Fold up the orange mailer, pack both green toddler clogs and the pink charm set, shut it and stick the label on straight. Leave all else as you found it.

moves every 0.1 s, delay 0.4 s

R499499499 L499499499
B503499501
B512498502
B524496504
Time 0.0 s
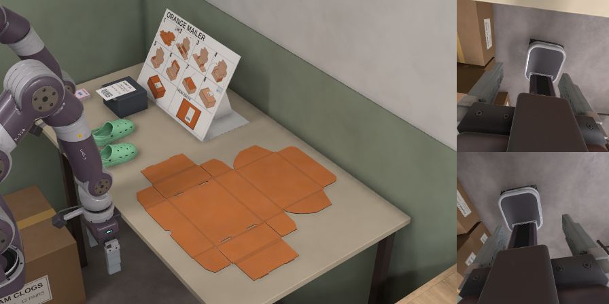C536 R430794547500600500552500415094e412671534 L397787630499600500553500415094e366671611

B536494507
B546493509
B554492510
B559491511
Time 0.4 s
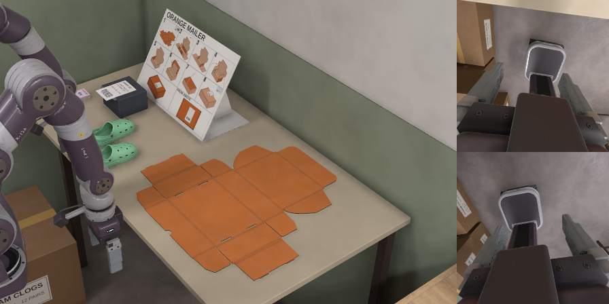C536 R432794548500600500553500415094e413671535 L399787630500600500553500415094e367671612

B562490512
B562490513
B560491512
B556491511
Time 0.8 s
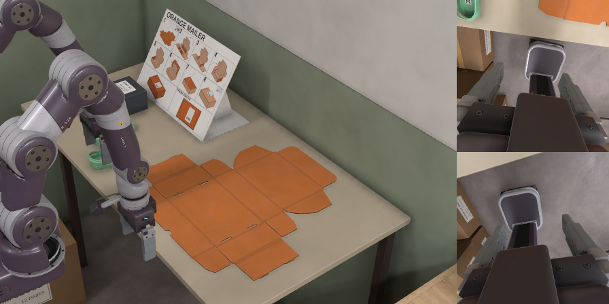C536 R452794559500600500555500416094e431671544 L416787641499600500555500417094e383671620

B547492509
B538494507
B527496505
B515498503
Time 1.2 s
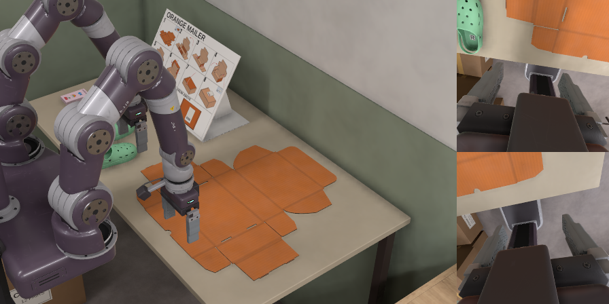C536 R476794574500600500558500418094e455671558 L437787654499600500558500419094e404671632

hold
hold
hold
hold
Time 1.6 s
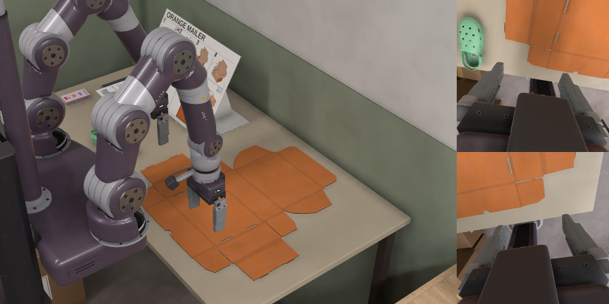C536 R489794582500600500559500420094e470671567 L449787661499600499560500420094e418670639

hold
hold
hold
L498499499
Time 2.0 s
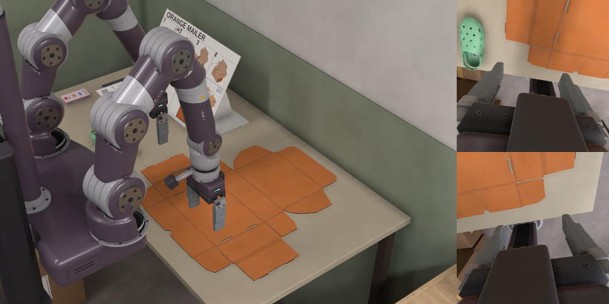C536 R488794582500600500559500420094e471671567 L448787661500600500560500420094e419670640

hold
hold
R518508507500488500460 L509510510500512500460
R536516515499477499460 L519520520501523500460
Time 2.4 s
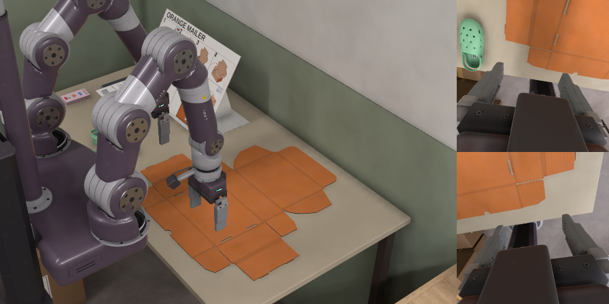C536 R489794582500600500559500420094e471671568 L449787662499600500560500420094e419671640

R544520519499472499460 L524525525501528501460
R544520519499471499460 L524525526501529501460
R543519518500471499460 L523524525502529500460
R542518517500471498477 L522523524502528499478
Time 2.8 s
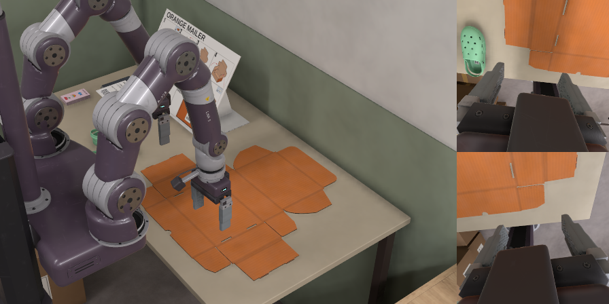C536 R493796584500600499568500427076e473672569 L451790664499600500550500414076e421672642

R543518517500471498500 L522524524502529500500
R543519517500472498500 L523524525502529500500
R544520519500471498500 L524524526501529500500
R545519519500471498500 L524525525501529500500
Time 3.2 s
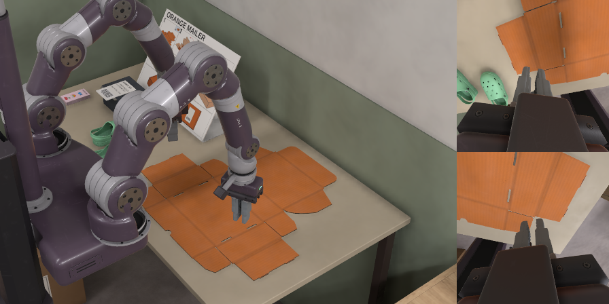C536 R512805592500600498592499461000e486683575 L462801675498600501511501401000e431683650

R543519518500472498500 L523525525502528499500
R540519517500473498500 L521525523502527499500
R531522513500478498500 L517526518502522499500
R521525508500485499500 L511528512501515499500
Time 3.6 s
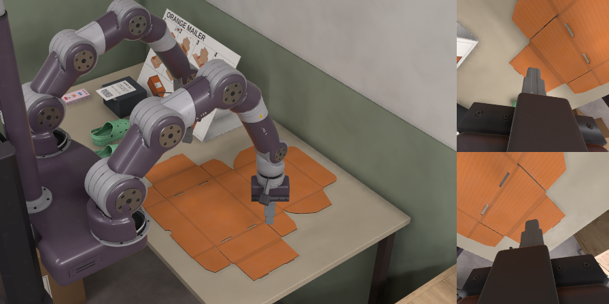C536 R531814600502600498600498503000e496696579 L472812686498600502469501405000e438696658

R511527504 L506528507501507499500
R503525501 L501525502
R500517500501499498500 L499517500
R499510499 L499510499
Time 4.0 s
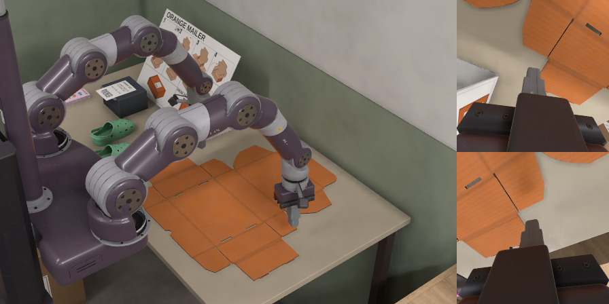C536 R546823606503600498593498537000e504712582 L480823694499600504438502421000e444711663

R499505500500500499500 L499505500
R499504500 L500504500
R500504500 L500504500500501500500
R500503499 L499503499
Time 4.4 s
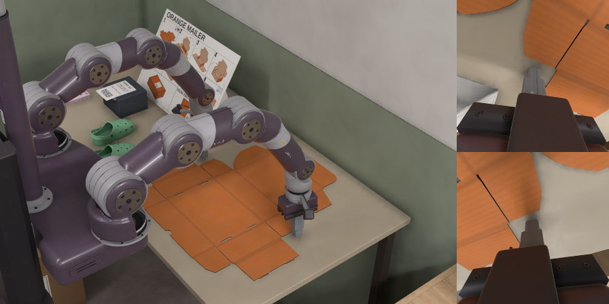C536 R548833607504600499591497540000e507722584 L481833696500600504436503424000e445721665

R499502499 L499501499
hold
hold
R498501500 L502501497
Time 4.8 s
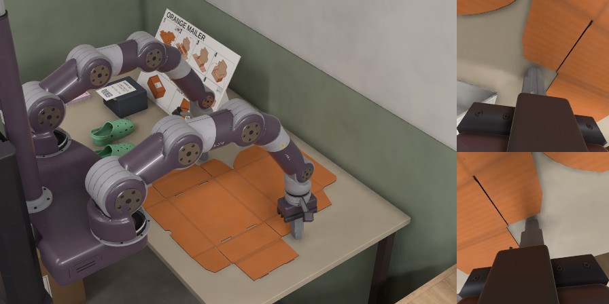C536 R548834607504600499591497540000e507724584 L481835696500600504435503424000e446724665

R496501501 L504500496
R495500503 L505500494
R495500504 L504500495
R496500503 L502500496
R497499501 L501499498
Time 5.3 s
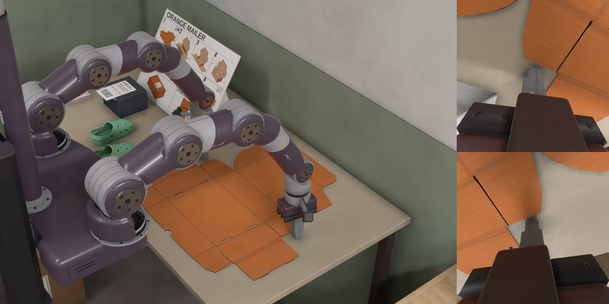C536 R548834607504600499591496540000e507724584 L481835695500600504435503424000e446724665

R497494501 L501494497
R497488502501500501500 L501488497
R496482504 L502482495499500499500
R494481505 L503480493
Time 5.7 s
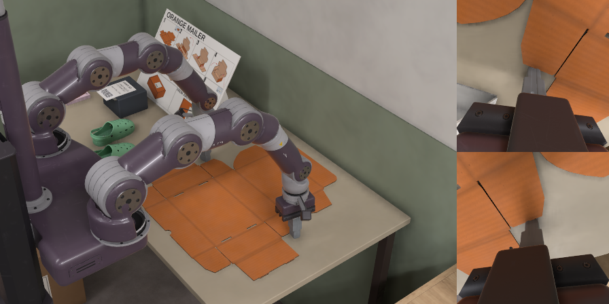C536 R547834608505600498591496540000e506724585 L483835694500600505435503424000e447724664

R493481507501500502500 L505481492
R494487506 L504487493498500500500
R501509497500500501500 L498509502499500500500
R509527488500500499500 L491527512
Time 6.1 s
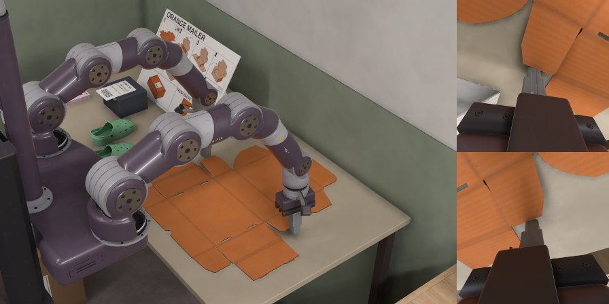C536 R547829609504600498591497540000e506720585 L483829694500600504435503424000e447720663

R507526490 L492526509501500500500
R501512497 L497513501
R497503501 L501503496
R495500503 L501499495
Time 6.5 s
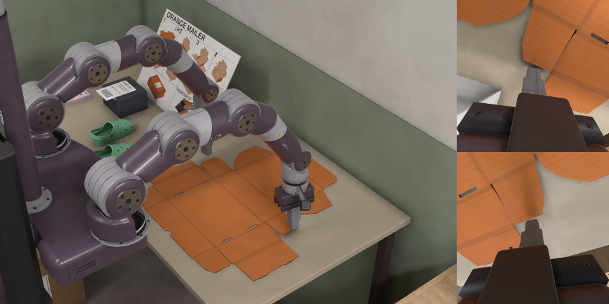C536 R546829609503600498592498540000e505718585 L483829694499600504435502424000e447718662

hold
R498498502 L501498498
R498494502 L501494498
R497489502 L501489497499500499500
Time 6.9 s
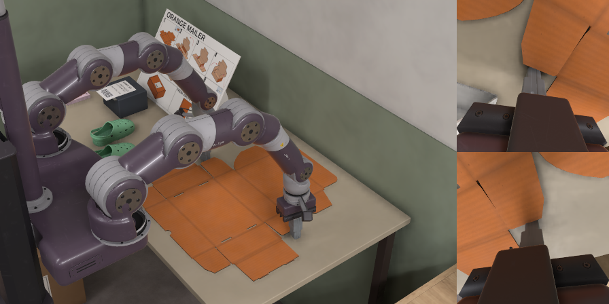C536 R547834608504600499591497540000e507724584 L483835694499600504435503424000e447724664

R495484504 L502484495
R494481505501500501500 L503481493
R492479509 L506479490499500500500
R489479512501500502500 L509479487498500500500
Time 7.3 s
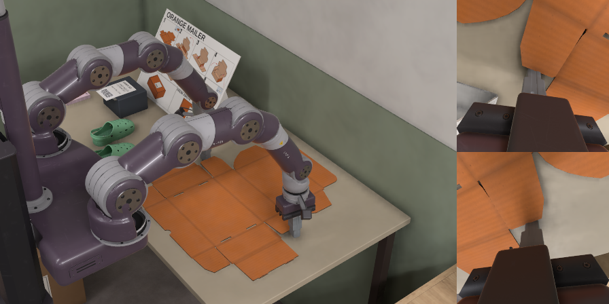C536 R547833608504600498591497540000e506723585 L483833694499600505435503424000e447723664

R486481517 L512480482
R483484521500500502500 L515484478498500500500
R480489525500500502500 L518489474497500500500
R479494526501500502500 L520494473
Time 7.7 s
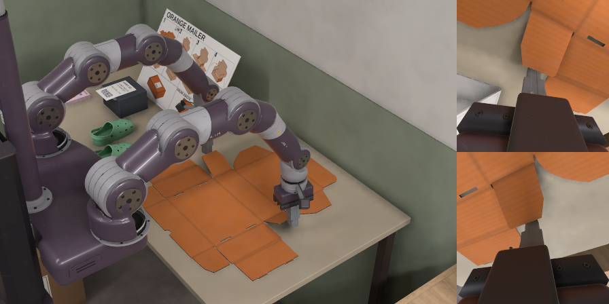C536 R545825611504600499591497540000e504717585 L485825692500600504435503424000e447717662

R479499526 L520499473
R479504525 L518504474
R481510522 L515510476
R484514519 L513514480
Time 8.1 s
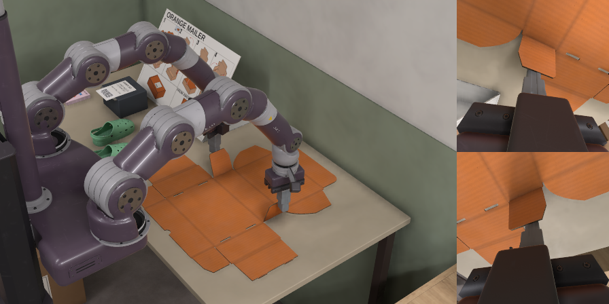C536 R538819620501600499592499540000e500712589 L491819682499600501435500424000e449713657

R488517515 L511517484
R491518511 L508518488
R493517507 L505517491
R495514505 L503514494
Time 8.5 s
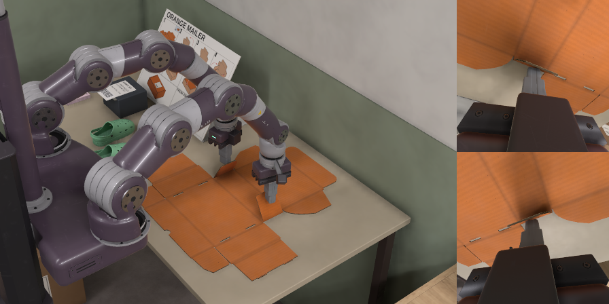C536 R530822630501600500592500540000e495714595 L499822672499600501435500424000e453715650

R497510502 L501510496
R498507501 L500507498
R498506499 L500505499
R498505499 L500504500
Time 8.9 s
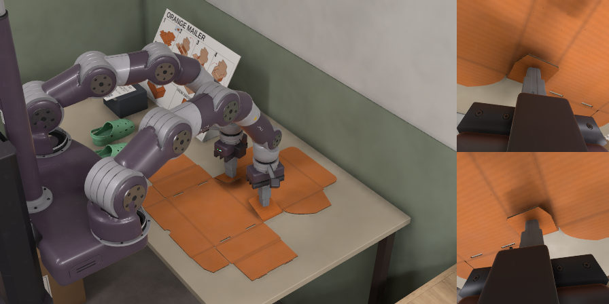C536 R527829635501600500592500540000e493721599 L502830668499600500435500424000e457722647

L500505500
R499505499499500501500
hold
R499503499 L499503500
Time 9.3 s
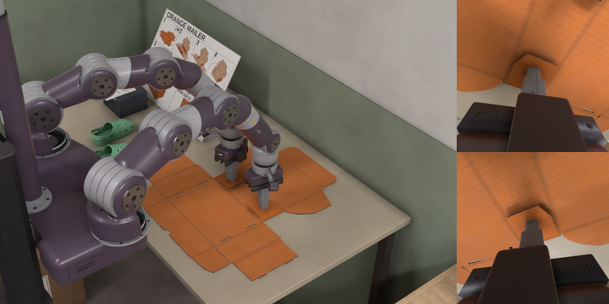C536 R527832635501600501592499540000e493724600 L503832667500600501435500424000e457726647

R499496498 L499496500
R500487496 L497487502
R505476491 L493476508
R509471485 L488471513
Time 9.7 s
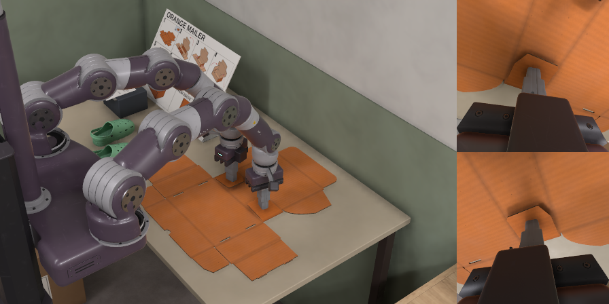C536 R527832635500600500592500540000e494725600 L503832667500600500435500424000e457726647

R513474480 L484474518
R517479477 L482479522
R520485474 L480485527
R518491470 L476491526
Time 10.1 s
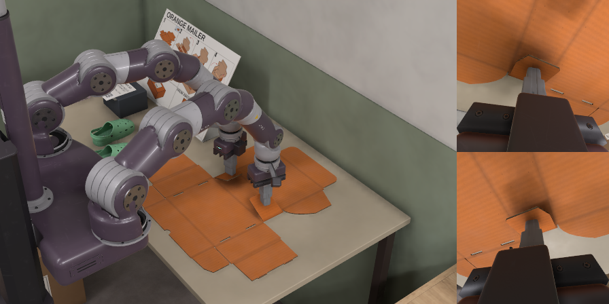C536 R529826633500600500592500540000e494720598 L501826670500600500435500424000e456721648

R501498464 L466498510
R482503459500500499500 L456503494
R471505457 L451505484
R470506457 L450506483
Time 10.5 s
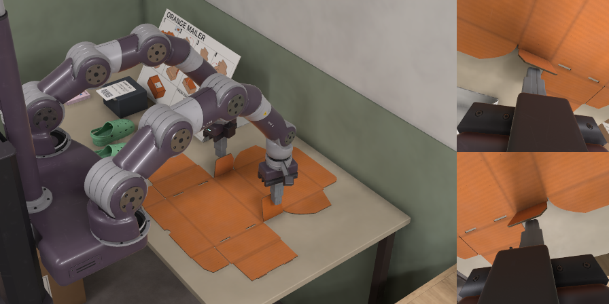C536 R536818623500600500592500540000e497712592 L494818680500600500435500424000e451712653

R471507458 L451507484
R471509458 L452509484
R470510458499500500500 L452510483501500501500
R470511459498500499500 L453511483
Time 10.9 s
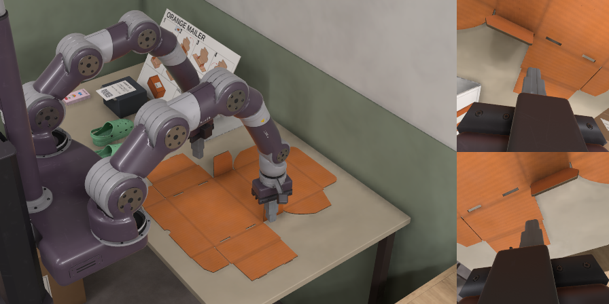C536 R529819606501600501592499540000e498704584 L476820677501600501435501424000e444704656

R472511461498500498500 L454511483502499500500
R473512464499500498500 L458512483502500500500
R477515472499500498500 L467515486502500500500
R484518481 L477518490
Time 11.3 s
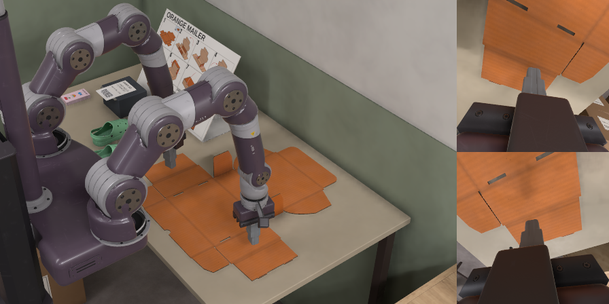C536 R516824589501600500591499540000e497700578 L455824670500600501435501424000e438700656

R491515489 L487516494
R497510496 L495511498
R499507499 L499507500
R499506500 L499505500
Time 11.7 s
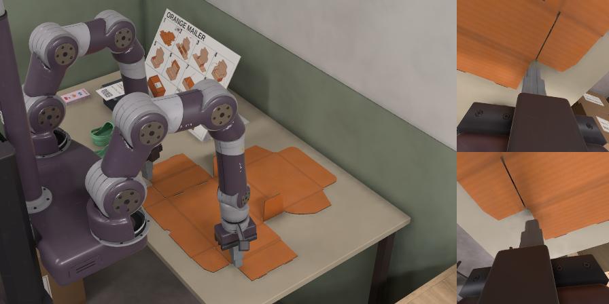C536 R506830576504600500591496540000e492703570 L440830664501600504435504424000e429703653

R498504499 L499503499
hold
L499503499500500501500
hold
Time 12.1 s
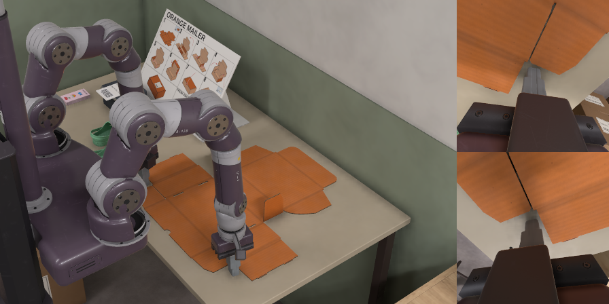C536 R505834574504600499591497540000e490708568 L438834664500600504435503424000e427708652

hold
R492502502500501500500 L498502497
R486501504 L499501495500501500500
R486501505 L500501493
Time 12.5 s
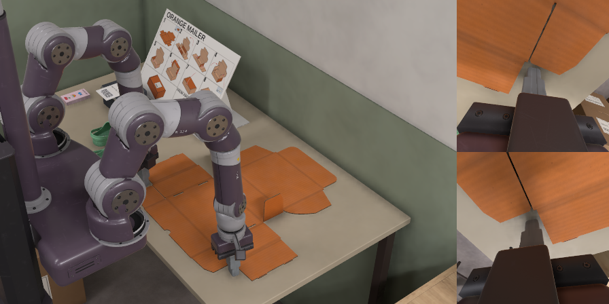C536 R505834574504600499591497540000e490709568 L438834664500600504435504424000e427709652

R490500504 L500501493
R495500503 L500501494
R498499501 L500499496
R498494501 L501495496
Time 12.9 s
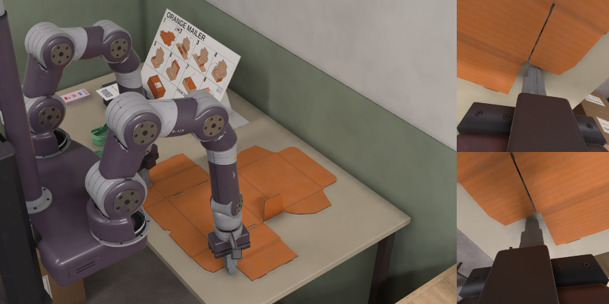C536 R502834575504600499592496540000e487709569 L438834663500600505435504424000e426709651

R498488502 L501488496
R497483504501500501500 L502483495499500500500
R495482505 L503482493498500500500
R494483507 L504483492
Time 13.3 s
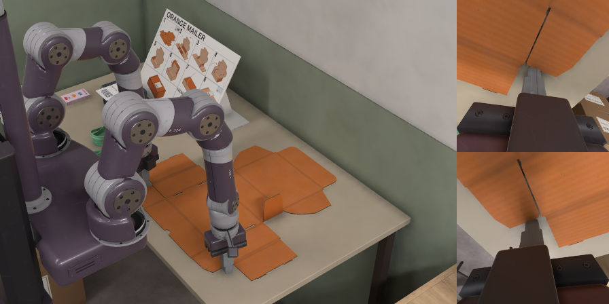C536 R501834576504600498592497540000e485709569 L438834662500600505435503424000e426709650

R494489506501500501500 L504489493
R501509497 L497510502
R508528488500500499500 L490529511500500499500
R506526490500500499500 L492526508501500499500
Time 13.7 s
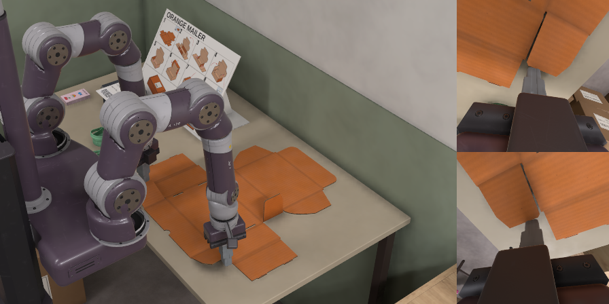C536 R500827577504600498592497539000e485702570 L439827661499600504435502424000e427702649

R500511498 L498511501
R497503502 L501503497
R497500503 L502503496
R498500503 L502503496
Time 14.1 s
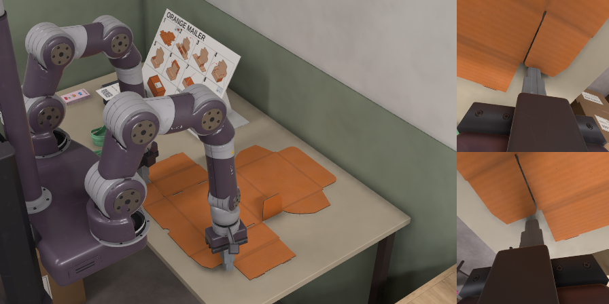C536 R501833575504600498592497540000e486706570 L438833663500600503435502424000e428706651

R499499502 L501501497
R499494501 L501497497
R498489501 L501492497
R497484502 L502485497499500500500
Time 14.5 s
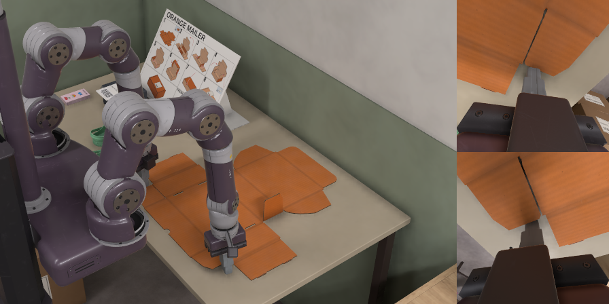C536 R500834576504600499592497540000e486709569 L438834662500600505435504424000e427708650

R496481504501500501500 L502481495
R494480508 L504480491499500500500
R491480511500500502500 L508479488498500500500
R487481515500500502500 L511481483
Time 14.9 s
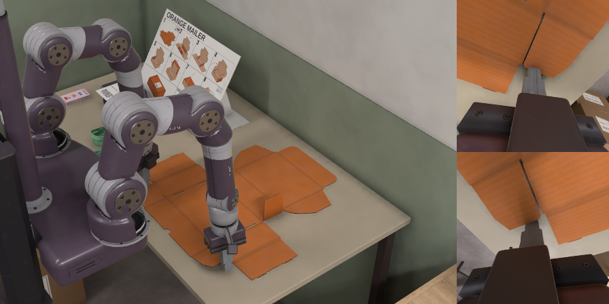C536 R500831577504600499592497539000e485707570 L439832661500600504435503424000e427707649

R484484519 L514484479498500500500
R481489523501500502500 L516488475
R479493525 L517493473498500500500
R479501525500500502500 L518500473
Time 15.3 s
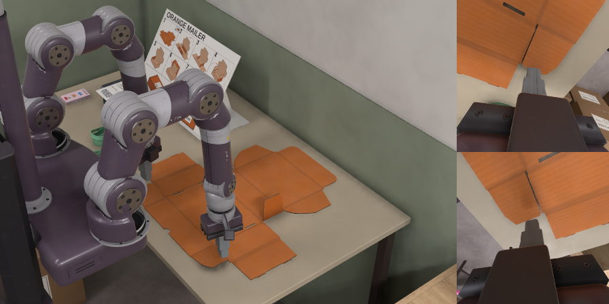C536 R497822581503600499592498540000e485698573 L442823657500600503435502424000e430698648

R479507524e498503517 L516507473e528505486
R481512521 L515512476
R483516518e495515525 L512516479e512508493
R486518514e496518521 L508519483e514519488
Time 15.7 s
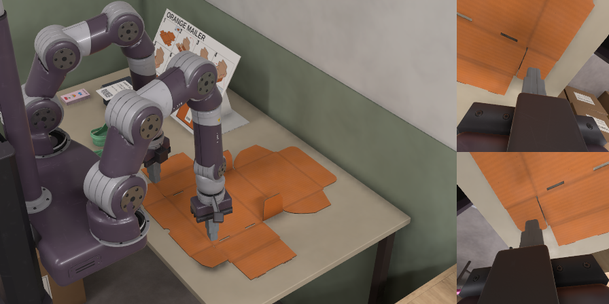C536 R490818591501600500592499539000e481692582 L449818647500600501435500424000e437692642

R489519511e496519516 L507519486e514519492
R493518508 L505518490
R495515505 L503515494
R497511502 L501511496
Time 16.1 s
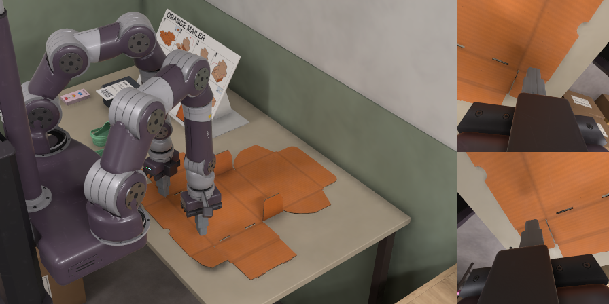C536 R483823600500600499592501539000e477696591 L456824638500600500435500424000e445696636

R498507500 L500507498
R499505499 L500505499
R499504499 L499504499
Re497504495 L499502499
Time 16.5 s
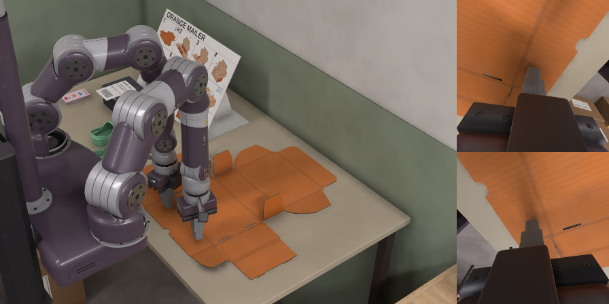C536 R481831603500600499592501539000e476703597 L458831635500600500435500424000e449703633

Re496502494
R499500500e496502494 Le500500500
R499499500e497500495 L499498500
R500491498e499492496 L498491501
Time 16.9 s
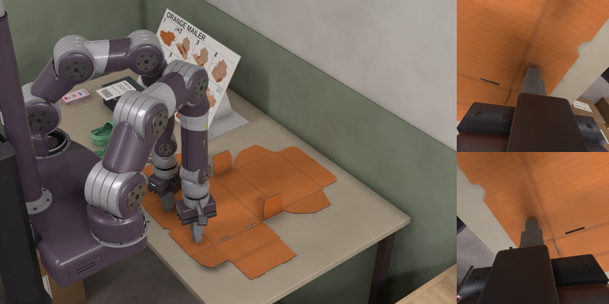C536 R481833603500600500592501539000e476706598 L458833634500600500435500424000e450706632

R502482497 L497483502
R505476492 L494476507
R509474485 L489474513
R513476480 L485476519
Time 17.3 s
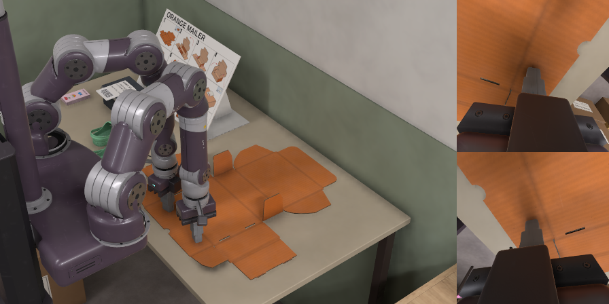C536 R481833603500600500592500539000e475706596 L458833635500600500435500424000e450706632

R517480477500500500500 L483480523
R520485474 L481485527
R520490473 L480490527
R513495482499500499500 L487495518e492495516
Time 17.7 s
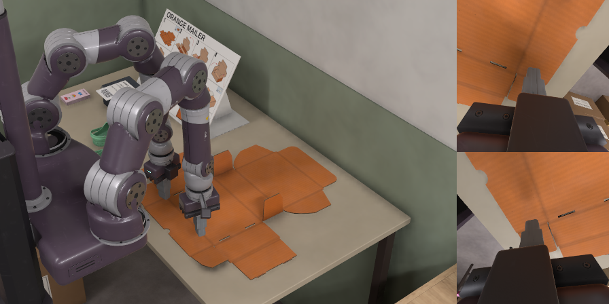C536 R484823599500600500592500539000e476698591 L455823639500600500435500424000e445698634

Re506498497 L495498507e497498506
Re504499503 Le499500500
Re505498505 L500498500501500500500
R500499499500500500500e506498506 Le500500499
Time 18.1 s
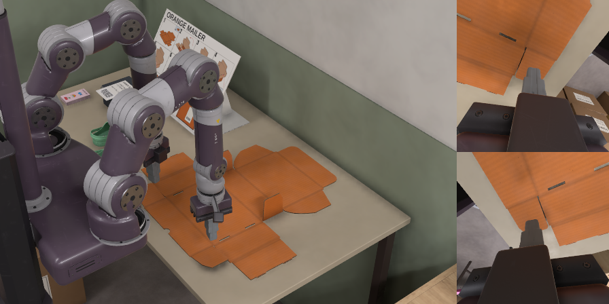C536 R492817589500600500592500539000e482691582 L447818649500600500435500424000e438691643

Re507498506 Le502500501
Le504500502
Le504500502
Le504500502
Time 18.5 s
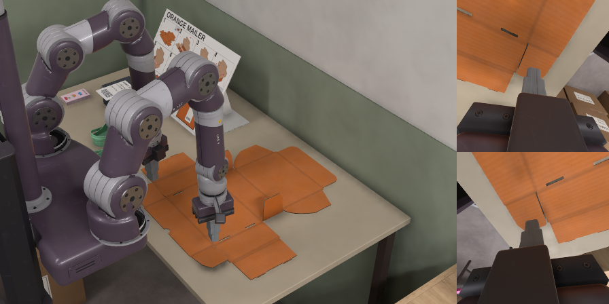C536 R492817588501600500592500539000e482691580 L447817650500600501435501424000e437691644

Le504500502
Le504500502
Le504500502
hold
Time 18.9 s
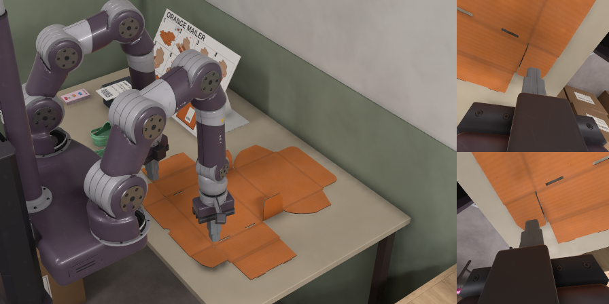C536 R492817588500600500592500539000e483691581 L447817650500600501435500424000e437691644

hold
R510505485499500501500 L489505516499500501500
R520512472499501502500 L479511532499501502500
R522522471499501502500 L477520536498501502500
R518528478499500502500 L482526529
R510527487 L489528517499500501500
